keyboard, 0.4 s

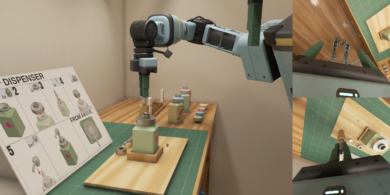R -7 170 973, 1 100 1, 40 0 -92, 12. L 220 -7 476, 0 100 0, -42 0 91, 110. Base. Camera 349, 0 19 98, 100 0 0

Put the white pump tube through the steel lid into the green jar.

R> a2 r85 w1 x3
